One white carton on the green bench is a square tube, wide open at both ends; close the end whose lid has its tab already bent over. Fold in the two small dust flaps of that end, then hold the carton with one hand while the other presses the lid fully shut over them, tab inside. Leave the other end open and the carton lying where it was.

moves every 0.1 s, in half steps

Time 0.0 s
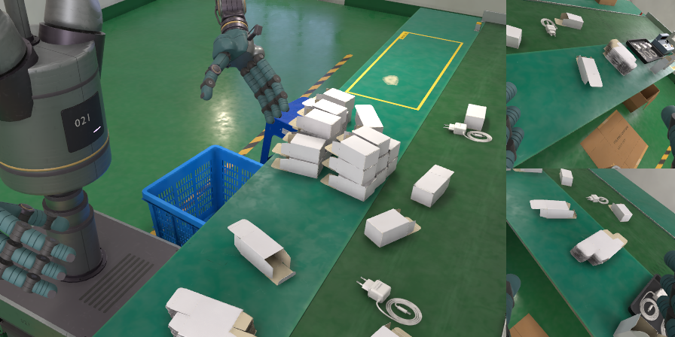C534 R408680446584553508529468410202t500381732i537616735m500616735r463616735e304533476 L497677593511550414416459465202t500620732i537383734m500383734r463383734e464526687

R500496503 L500498503
Ri500504499r500504499
Ri500517493r500517493
Ri500528487r500528487 L498496501
Ri500537478r500537478
Ri500527482r500527482
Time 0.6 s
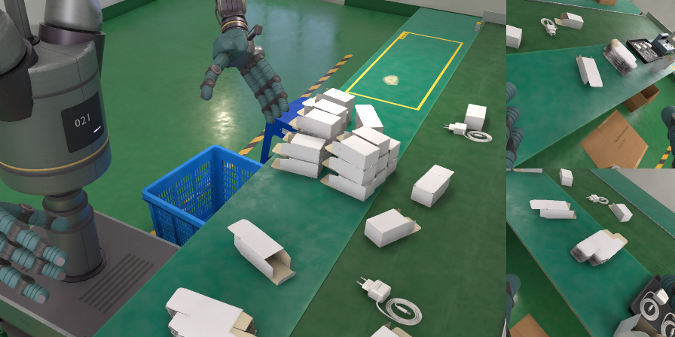C534 R408680446584554508529468410202t500381732i537650718m500616735r463650718e304533476 L497677593511550414416459465202t500620732i537383734m500383734r463383734e464526687

Ri500519486r500519486
Ri500510492r500510492
hold
Rt500501500 Lt500499500i500501500m500501500r500501500
R511496504501504502500t500506500m500494500 L500496490503500500500t500494500i500506500m500506500r500506500
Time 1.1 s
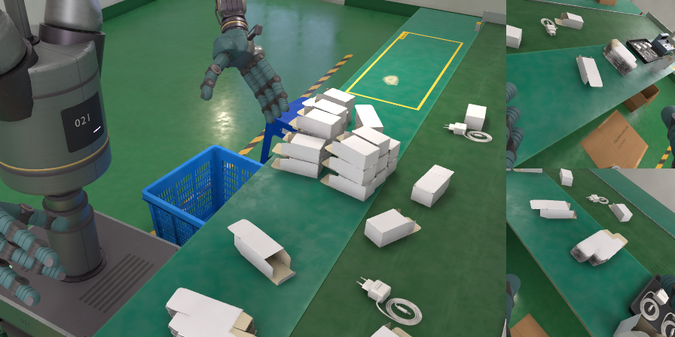C534 R408680446584554508529468410202t500381732i537664707m500616735r463664707e304533476 L497677593511550414416459465202t500619732i537383735m500383735r463383735e464526687

R530496510504512505500t500512500m500489500 L501494472507498500500t500488500i500512500m500512500r500512500
R556494518507520510500t500511500m500489500 L503490445512498499500t500489500i500512500m500512500r500512500
R574494524511526514500t500509499m500489499 L504490426517498499500t500491500i500511500m500511500r500511500
R581494527511528514500t500507499m500489499 L502490420520496500500t500493500i500511500m500511500r500511500
R576494527511528514500t500506500m500489500 L502490423517496499500t500494500i500511500m500511500r500511500
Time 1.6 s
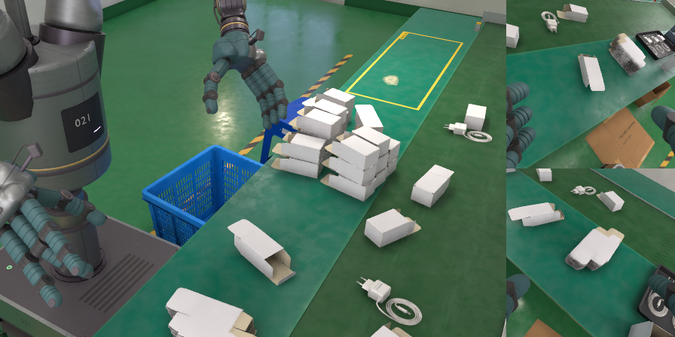C534 R425680450579561496511479403172t500396732i537663707m500597734r463663707e310528478 L498676576513561422417463458172t500604733i537403735m500403735r463403735e462520677

R569494525508526514500t500507500m500488500 L501492429517498499500t500494500i500511500m500511500r500511500
R564494524507522512500t500507500m500487500 L503496435516498498500t500493500i500511500m500511500r500511500
R561498524508520511500t500508500m500488500 L505498441514496499500t500492500i500511500m500511500r500511500
R557498519508520511500t500508500m500488500 L503500445513496500500t500491499i500511500m500511500r500511500
R553496520507518510500t500508499m500487500e573484513 L501500449512498499500t500491499i500512500m500512500r500512500
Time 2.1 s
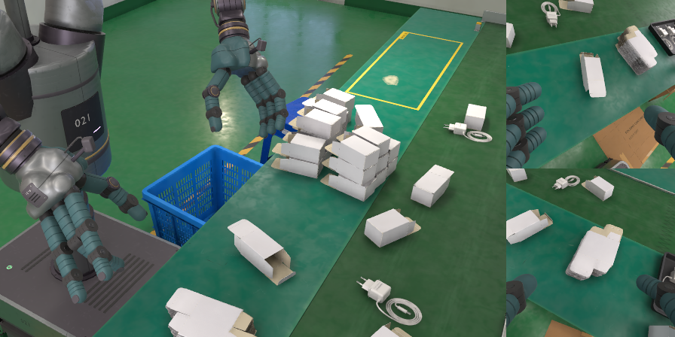C534 R440681454571569487494487401146t500406732i537663707m500580734r463663707e325524480 L499677561514570430418469452147t500594733i537419735m500419735r463419735e460516664

R547496519506518511500t500509500m500488500e573482517 L502502453512498499500t500490499i500505500m500505500r500505500
R545498516504518509500t500509500m500488500 L502504456512498499500t500490500i500505500m500505500r500505500
R544496514504514509500t500510500m500495500 L502504460509498498500t500489500
R537496512503512508500t500510500m500495500 L503504468506498498500t500501500i500501500m500501500r500501500
R531496511502510506500t500511500m500496500 L501504472506498498500t500494500i500505500m500505500r500505500
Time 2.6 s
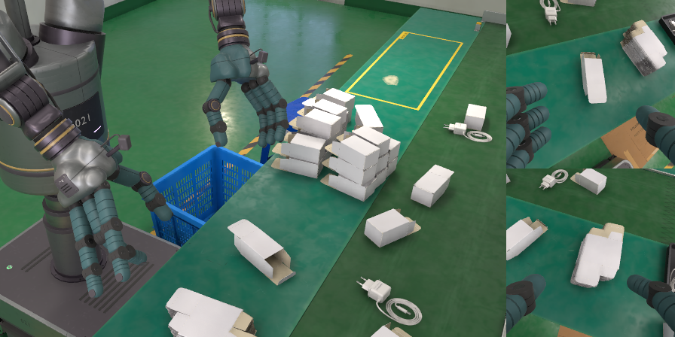C534 R451681457564575482481493402119t500419732i537663707m500566734r463663707e342519485 L500679549516576437419473448127t500581732i537426735m500426735r463426735e460515653

R528496511502510506500t500511500 L501504472507500500500t500497500i500501500m500501500r500501500
R530498510503512508500t500510500 L501504472507500500500i500501500m500501500r500501500
R531498511503512508500t500509500 L502504473507498500500t500489500i500503500m500503500r500503500
R531498511502512506500t500502500i500499500m500494500r500499500 L502506473506498498500t500497500i500499500m500499500r500499500
R532494509502510506500t500507499i500496504m500485498r500496504 L501508472506498498500
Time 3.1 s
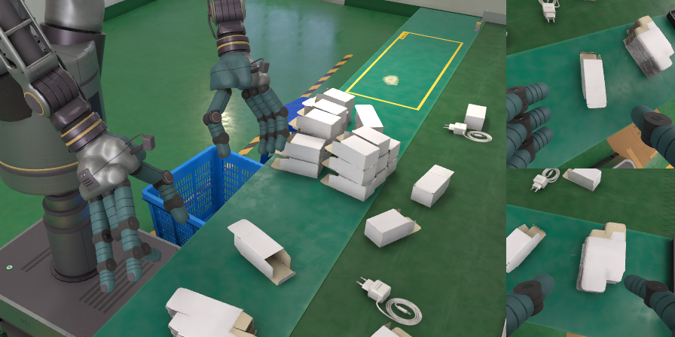C534 R459682460558579479471496404102t500432732i537662708m500562734r463662708e358515494 L501681541516580442419477446116t500574732i537429735m500429735r463429735e459516643

R532496509502510506500t500501500i500502498m500500501r500502498 L501508474507498500500t500502500
R530498510502512506500t500502500i500506494m500506501r500506494 L502506473507498500500
R531498511502512506500i500505496m500509501r500505496 L502508473509498498500i500499500m500499500r500499500
R538496511503514508500t500501500 L503514468509500498500
R547500512504518509500 L502520460512498499500
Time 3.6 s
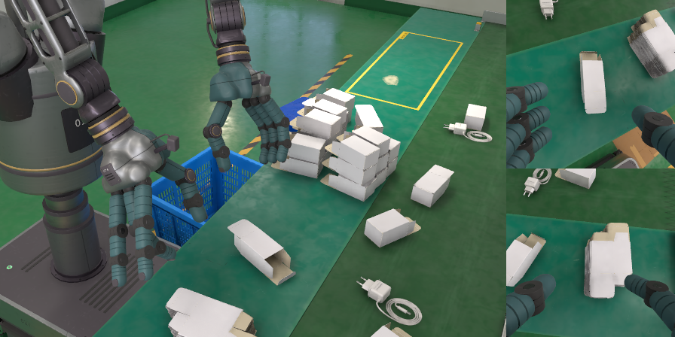C534 R469683462551583477460499408100t500434732i537665706m500563735r463665706e375513506 L502686533517584449420482443120t500576732i537427735m500427735r463427735e459518633

R558500516506520511500 L506526458512496499500
R565502519507524512500 L506532448513498497500
R576504520508528514500 L506544445516498498500
R587506525509530516500 L506554442519496498500
R591508526509530516500 L508560444519496498500e494558396
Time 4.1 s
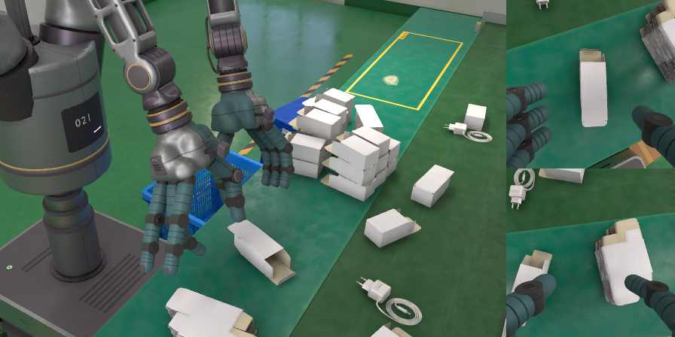C534 R486685466537590476441502419100t500434732i537664706m500563735r463664706e397516523 L503697520517590460421489440120t500576732i537427735m500427735r463427735e460527614

R587510525509528516500 L506562448518496497500e492560400
R580510522508526514500e571560517 L503560455518496497500e494564409
R567508519506522511500e553556497 L505552466515498496500e495558424
R549506515505518506500e537550487 L503542475510498497500e496548442
R531502511504510502500e521534484 L503526488505498496500e497534462
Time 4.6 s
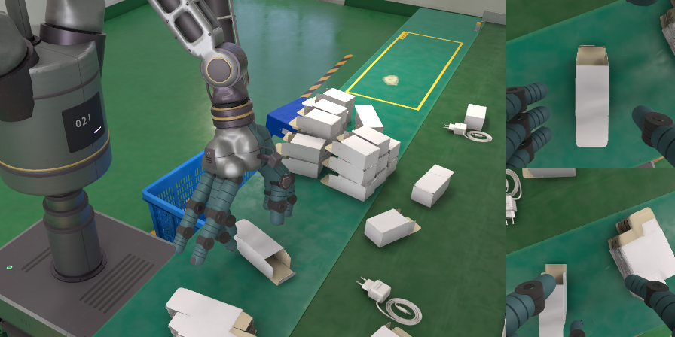C534 R506688471517596477423499437100t500434732i537664706m500563735r463664706e413529527 L505713509518595476423499437120t500576732i537427735m500427735r463427735e460541595

Re509518488 L499508496
hold
hold
hold
R501498502499500498500
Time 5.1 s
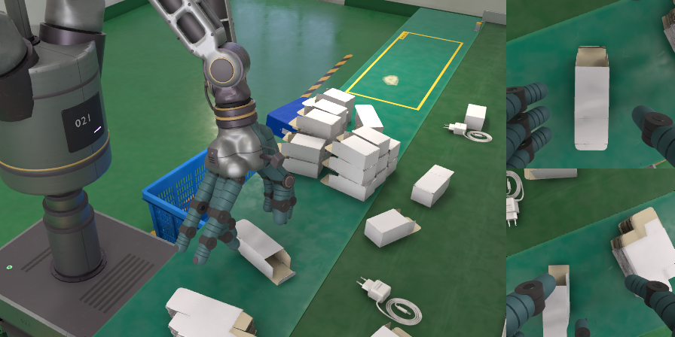C534 R506688471518596478423500437100t500434732i537664706m500563735r463664706e413531526 L505714509520595476423500436120t500576732i537427735m500427735r463427735e459542593

hold
L500494503
hold
hold
hold
hold
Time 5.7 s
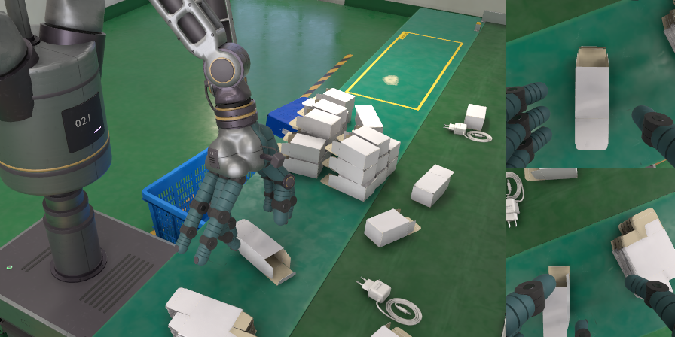C534 R506688471519596477423500437100t500434732i537664706m500563735r463664706e414531526 L505714509520595476423500436120t500576732i537427735m500427735r463427735e459542593

L500508497t500495500i500505500m500505500r500505500
L504522495500502500500t500489500i500511500m500511500r500511500
L507538492t500488500i500512500m500512500r500512500
L510546490t500489500i500512500m500512500r500512500
L509550488t500489500i500512500m500512500r500512500
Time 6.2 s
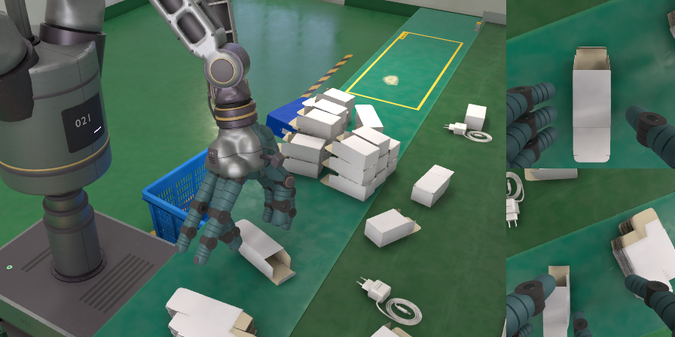C534 R506688471519596477423500437100t500434732i537664706m500563735r463664706e413531526 L507721507519595476422500437097t500565732i537439735m500439735r463439735e461549590

L509548488499500498500t500488500i500512500m500512500r500512500
L507536492t500488500i500512500m500512500r500512500
L505522496t500488500i500512500m500512500r500512500
L502508499t500488500i500512500m500512500r500512500
Lt500488500i500506500m500506500r500506500
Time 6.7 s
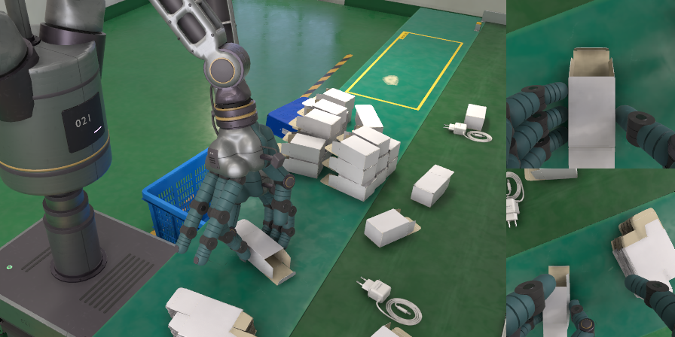C534 R506688471519596477423500437100t500434732i537664706m500563735r463664706e413530527 L508731505519595476422500437062t500548732i537458735m500458735r463458735e463558587

Lt500499500i500506500m500506500r500506500
L500498503t500498499i500502499m500501499r500501499
Lt500495498i500503499m500503499r500503499
Lt500491498i500503499m500503499
Lr500503499
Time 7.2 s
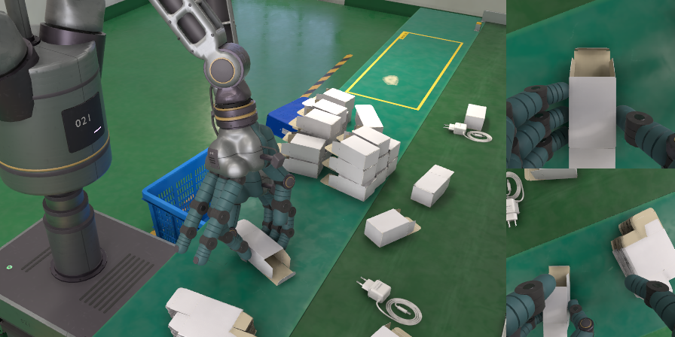C534 R506688471519596477423500437100t500434732i537664706m500563735r463664706e413531526 L508731505519595476422500437059t500547732i537459735m500459735r463459735e463558586

Li500504499m500504499r500504499
Lt500492498e525518519
Le536524531
Le539528535
L498498501500502500500e539530538
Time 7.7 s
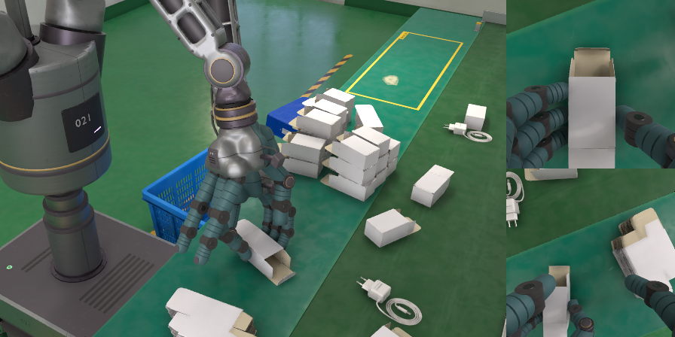C534 R506688471519596477423500437100t500434732i537664706m500563735r463664706e414530526 L508731505520595476422500437059t500546732i537459735m500459735r463460735e467559590

Le540532540
Le542536541
L497498502e542538546
Le542542546
Le542548546
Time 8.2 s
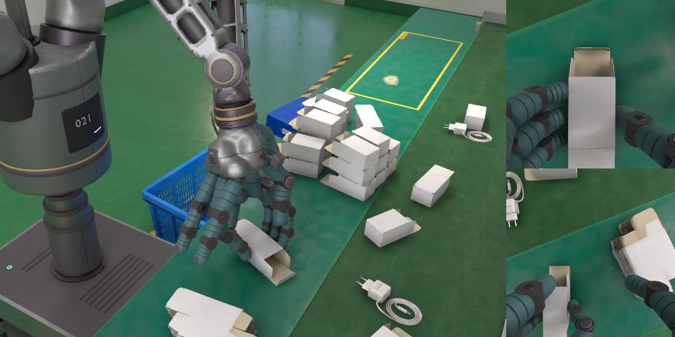C534 R506688471519596477423500437100t500434732i537664706m500563735r463664706e413531526 L508731505520595477422501438058t500546732i537459735m500459735r463459735e476566600

Le541550547
Le539554548
L498498501498500501500e537558545
Le535562546
Le532564546
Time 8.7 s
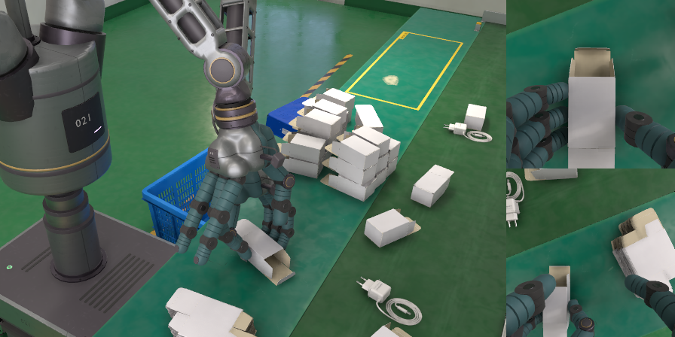C534 R506688471519596477423500437100t500434732i537664706m500563735r463664706e413530526 L508730504520595477422501438059t500546732i537459735m500459735r463459735e485577612

Le530568545
Le526568543
R500496510e504510492 L495494504492500496500e519542541
R502496519e504510495 L495486506483500488500e517520545
R506494531e506508498 L493478508475502481500e514506552
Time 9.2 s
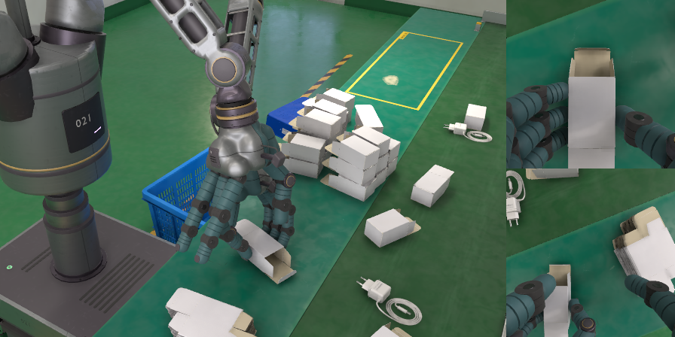C534 R507688473519596477423500437100t500434732i537664706m500563735r463664706e413530526 L509729505523593472422501437059t500546732i537459735m500459735r463459735e491587624

R509494541e507508500 L490476510473502478500e515510556
R511498544e508510501 L489476508470500477500
R511502544e510512500 L489480508470500477500
R510502543e509512496 L490484507470502477500
R510500543e508512494 L492484506470502477500
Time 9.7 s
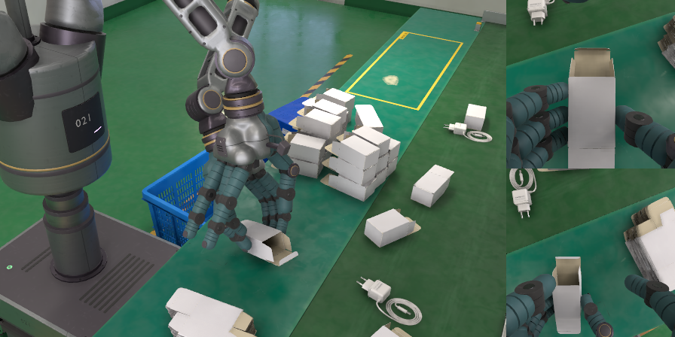C534 R510688484518595477422500437100t500434732i537664706m500563735r463664706e414530528 L508723506541577450422501438058t500546732i537459735m500459735r463459735e495595640

R508504544e508514494 L491488504470500477500
R507506542e510516493 L492492503469500476500
R509506541e511518492 L494496505469500476500
R509506538502502499500e513518497 L494500505471500479500
R506504531e514514505 L492502503475500481500
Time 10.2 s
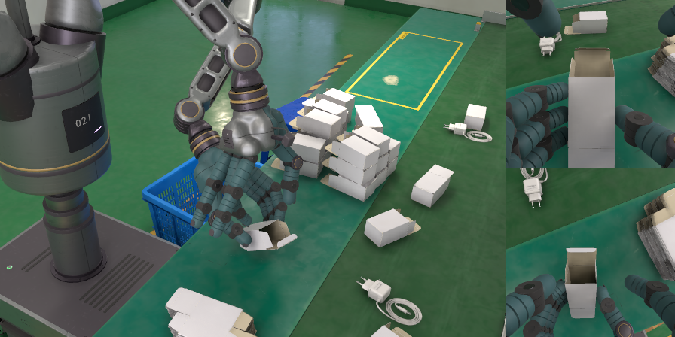C534 R513691494518595477422500437100t500434732i537664706m500563735r463664706e415532528 L507720506553553434422500437058t500546732i537459735m500459735r463459735e495620655

R505502524 L494504502479502483500
R500500513 L494504502486502488500
hold
hold
hold
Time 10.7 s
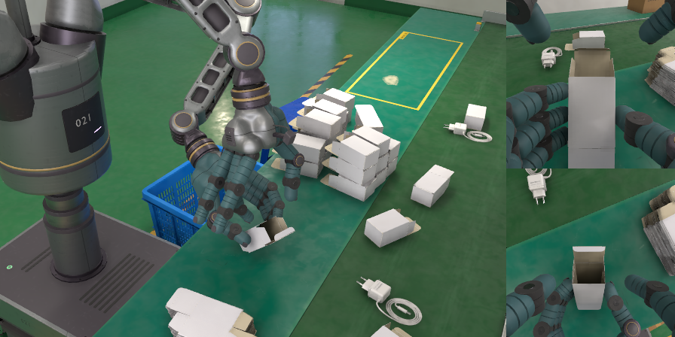C534 R514691498518596477422500438100t500434732i537664706m500563735r463664706e416532530 L507720507557541429422500438058t500546732i537459735m500459735r463459735e493631660

hold
hold
hold
R496494498
L494498499
hold
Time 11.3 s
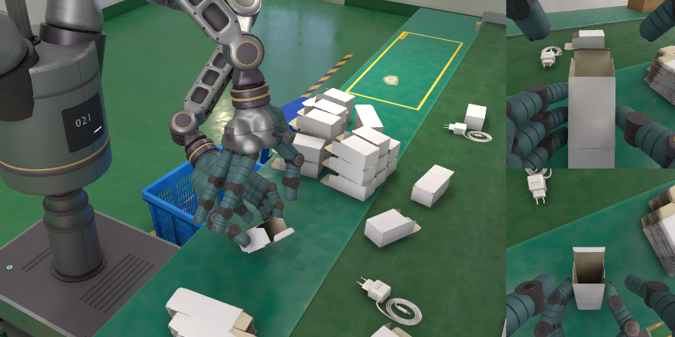C534 R514691497519596477422500438100t500434732i537664706m500563735r463664706e416532529 L507721506557541429422500438058t500546732i537459735m500459735r463459735e493631660

hold
L500496500
R498500501t500504500m500496500
R503514498501500502500t500510500m500490500
R508530491t500512500m500488500
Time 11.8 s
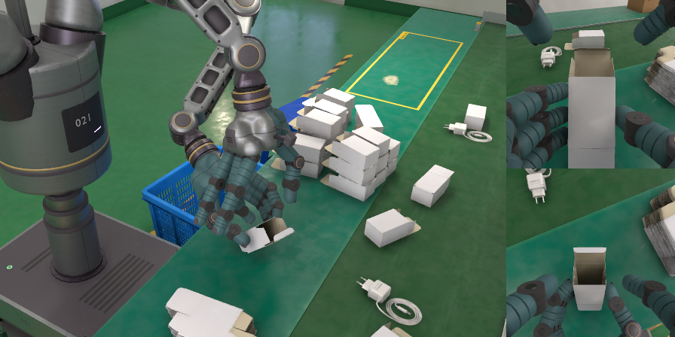C534 R514692497518596477422500438093t500437732i537664706m500559735r463664706e417533529 L507721507557541429422500438058t500546732i537459735m500459735r463459735e493631660

R512548486t500512500m500488500
R513554485500502500500t500512500m500488500
R509546488t500512500m500487500
R505528494t500512500m500487500
R502508499500500497500t500512500m500487500
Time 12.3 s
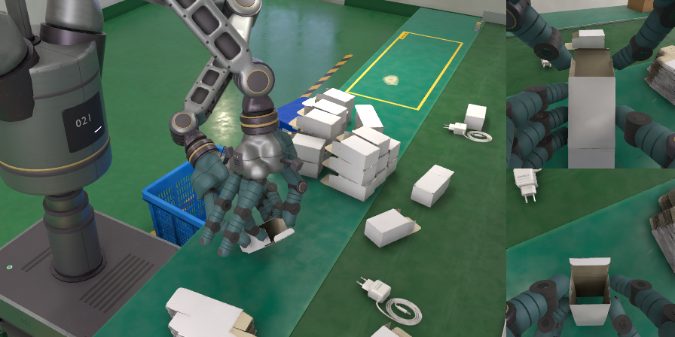C534 R517705494516596478421499439053t500457732i537664706m500538735r463664706e423544526 L507721506557541429422500438058t500546732i537459735m500459735r463459735e493631660

Rt500512500m500487500
R496496501t500512500m500487500
Rt500512500m500487500e506508505
R498498501t500512500m500494500
Rt500505500m500495499
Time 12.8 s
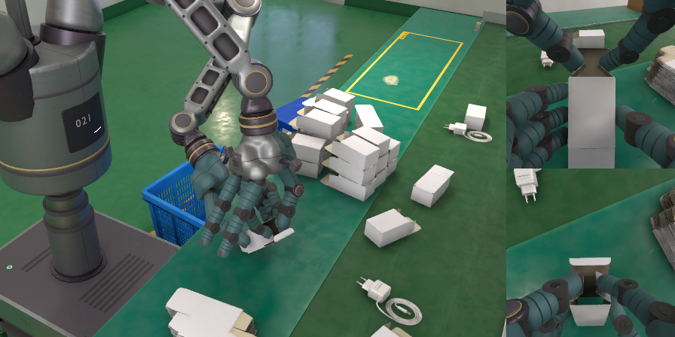C534 R517705494517596478421500439020t500474732i537664706m500522735r463664706e423544527 L507721506557541429422500438058t500546732i537459735m500459735r463459735e493632660

R498496501t500506500
Rt500502499i500498501m500494498r500498501
Rt500504498i500493506m500492497r500493506
R497498500i500490508m500494498r500490508
Rt500501499i500490508m500498499r500490508
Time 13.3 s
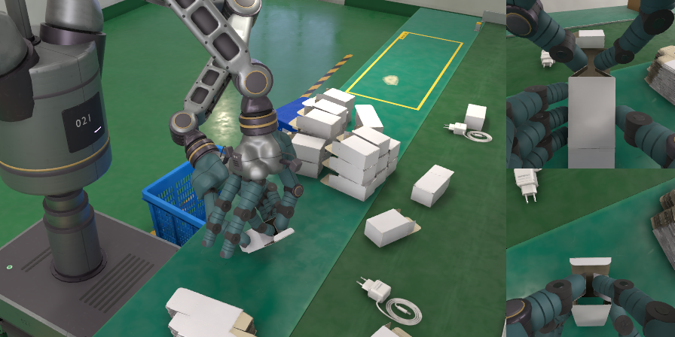C534 R517705494517596478421500439008t500478731i537656713m500514732r463656713e423544527 L507721506557541429422500438058t500546732i537459735m500459735r463459735e493631660

Ri500490508r500490508
Ri500490507m500501501r500490507
Ri500491506m500500501r500491506
R497496502i500495503r500495503
R495498504t500499501i500505497m500501500r500505497
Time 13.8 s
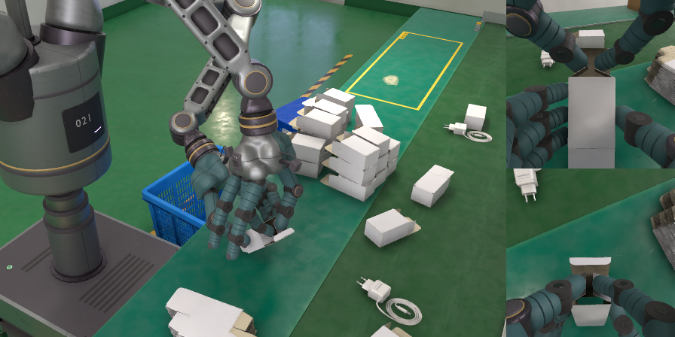C534 R517705494517596478421500439009t500478730i537644721m500515733r463644721e423544527 L507721506557541429422500438058t500546732i537459735m500459735r463459735e493631660

R495502504500500497500t500498501i500515489m500505501r500515489
R494504505i500518486m500507501r500518486
R492502503
R494502505t500499501i500507494r500507494
R494502505
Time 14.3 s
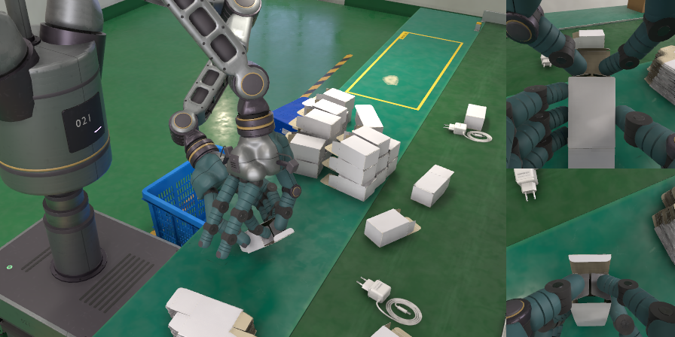C534 R516707495518596478421501439017t500476731i537663707m500521734r463663707e423543528 L507721507557541429422500438058t500546732i537459735m500459735r463460735e493631660

R494504505t500499501
R499494498
hold
hold
hold
hold
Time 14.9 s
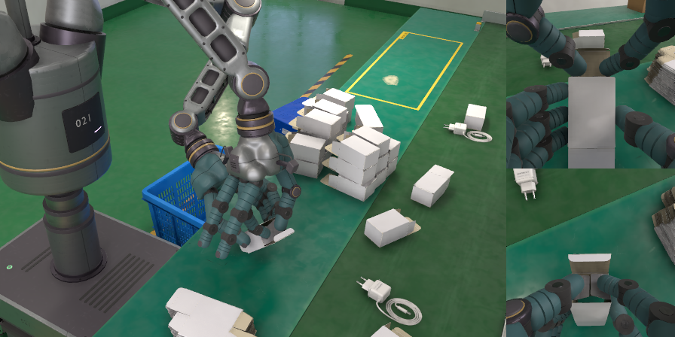C534 R516707495518596478421501439018t500476732i537664707m500522734r463664707e423543527 L507721506557541429422500438058t500546732i537459735m500459735r463460734e493631660

hold
R499484498
R499472496
R501462492
R502462489
R507464482
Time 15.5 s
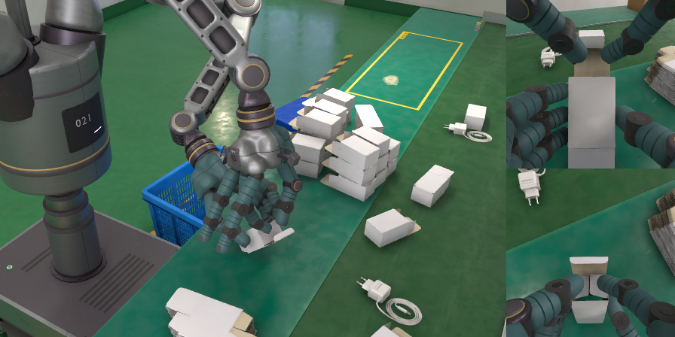C534 R516701494518596478421501439018t500476732i537664707m500522734r463664707e420540526 L507721506557541429422500438058t500546732i537459735m500459735r463460734e493631660

R511468479
R513478475
R515488471
R514500472
R513506477
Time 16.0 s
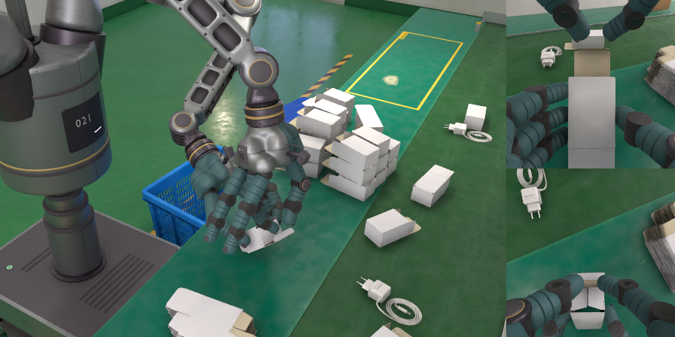C534 R520696488517596478421500439018t500476732i537664707m500522734r463664707e419542521 L507721506557541429422500438058t500546732i537459735m500459735r463460734e493631660

R506506488
R500500497499500498500
Re509506508
hold
hold
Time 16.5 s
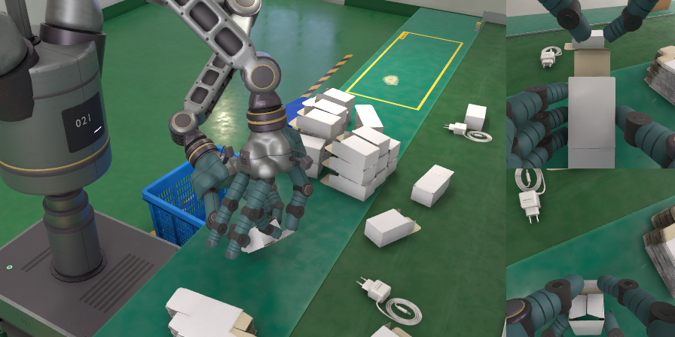C534 R522697485518596478421500439018t500476732i537664707m500522734r463664707e420544521 L507721506557541429422500438058t500546732i537459735m500459735r463460734e493631660

hold
R498496501
hold
R500494503
hold
hold
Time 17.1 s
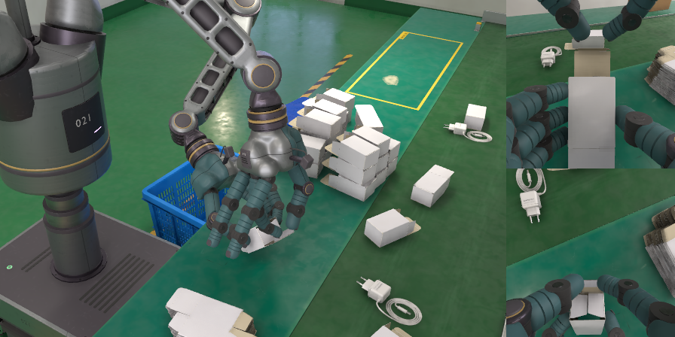C534 R522697485518596478421500439018t500476732i537664707m500522734r463664707e420544521 L507721506557541429422500438058t500546732i537459735m500459735r463460734e493631660

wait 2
R495500504
R494504505
R492506503
R492506503
R494504505
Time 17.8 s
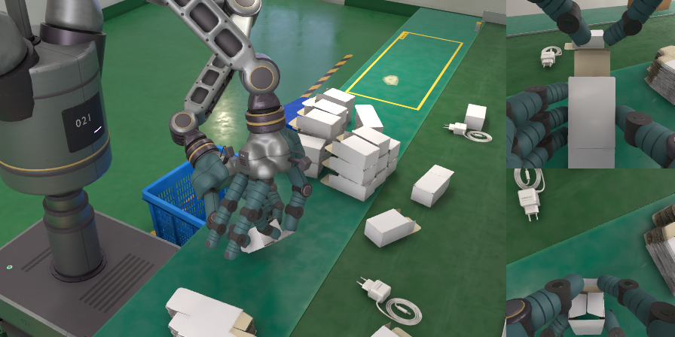C534 R521699486518596478421500439018t500476732i537664707m500522734r463664707e421544522 L507721506557541429422500438058t500546732i537459735m500459735r463460734e493631660

R495502504
R495500504
R494500502
R497496500t500500499
hold
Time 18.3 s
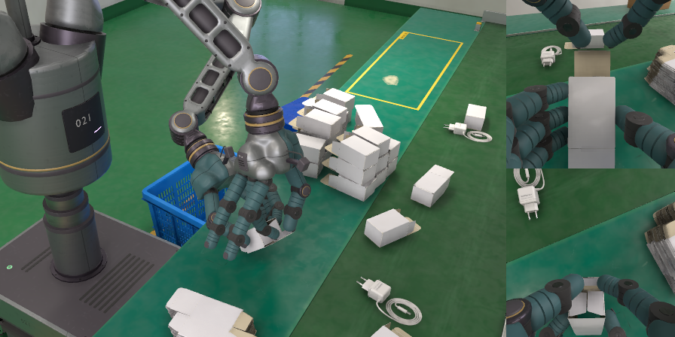C534 R521700487518596478421501439018t500476732i537664707m500522734r463664707e421544522 L507721507557541429422500438058t500546732i537459735m500459735r463460734e493631660

hold
hold
Li500505499r500503500
hold
R499496498
R506498491
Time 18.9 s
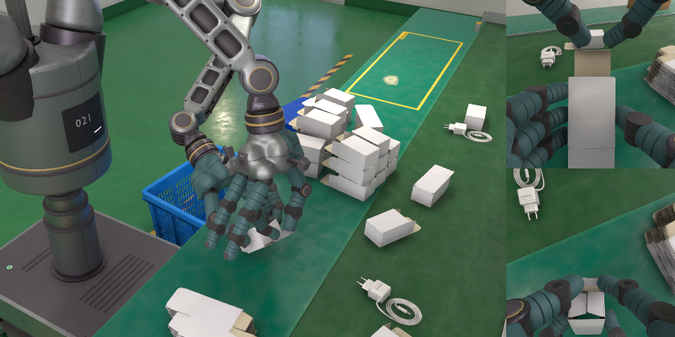C534 R521700486518596478421500439018t500476731i537664707m500522734r463664707e421544522 L507721506557541429422500438059t500546732i537459735m500459735r463459735e493631660

R514500479t500500501
R517512477
R516522478
R506530488e512544476
R500526500e507534480
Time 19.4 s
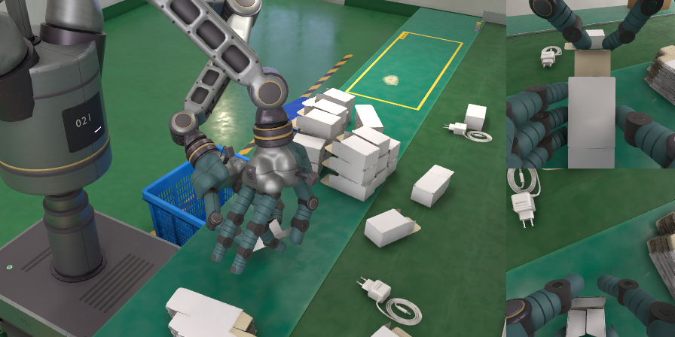C534 R524704481517596478421500439018t500476732i537664707m500522734r463664707e423552517 L507721506557541429422500438059t500546732i537459735m500459735r463459735e493631660

R488506514
R481486525
R477474530
R471480532
R471490532 L498498501
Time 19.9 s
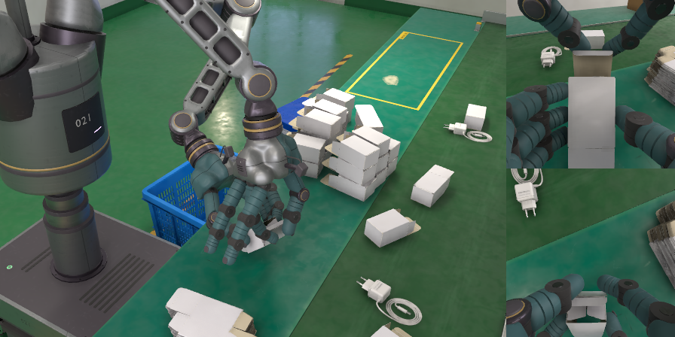C534 R520703487518596478421501439018t500476732i537664707m500522734r463664707e421546519 L507721507557541429422500438059t500546732i537459735m500459735r463459735e493631660

R475492529
R478492527
R478490524
R483492518
R487494513
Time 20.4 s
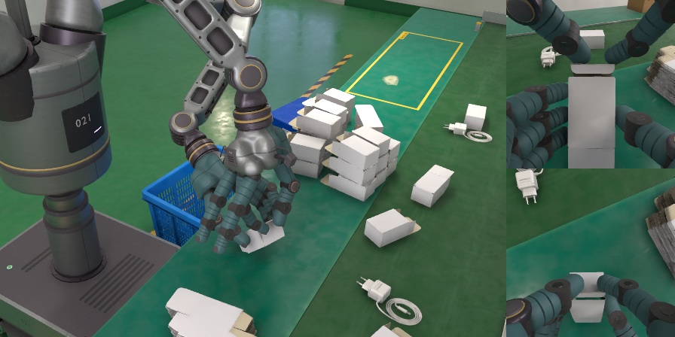C534 R515702494518596478421501439018t500476732i537664707m500522734r463664707e419540523 L507721507557541429422500438059t500546732i537459735m500459735r463459735e493632660

R493498508
hold
hold
hold
hold
hold
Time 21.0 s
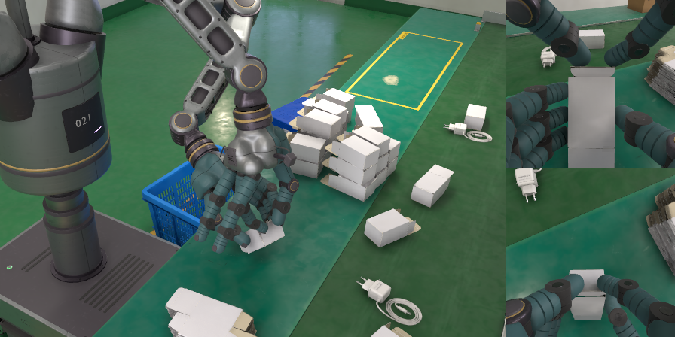C534 R514702495518596478421500439018t500476732i537664707m500522734r463664707e419540523 L507721507557541429422500438059t500546732i537459735m500459735r463459735e493632660

R496498501
hold
hold
R497496500
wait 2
R497498502e509508506
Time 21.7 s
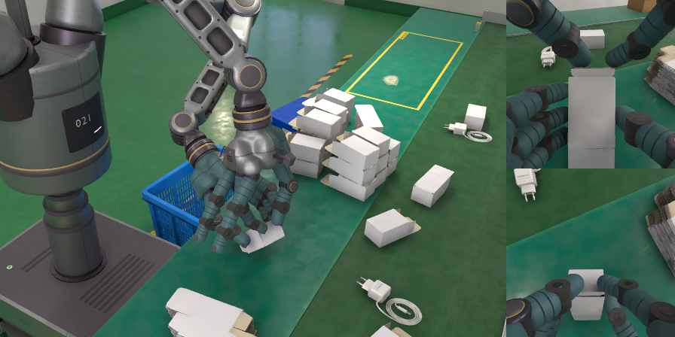C534 R514702495518596478421500439018t500476732i537664707m500522734r463664707e419540523 L507721507557541429422500438059t500546732i537459735m500459735r463459735e493632660

R495500504
R493502508
R493504508
R494504505
R495502504
